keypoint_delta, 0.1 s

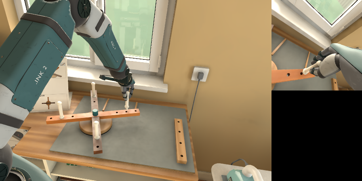R -7 537 775, 1 100 2, 41 -2 91, 9, tips 15 34 125, 24 57 125, 6 59 125. Base. Camera 706, 4 54 84, 100 -7 0

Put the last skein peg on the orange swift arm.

R500501501503500507496501490t501505499i499498499m500498499 B500500500
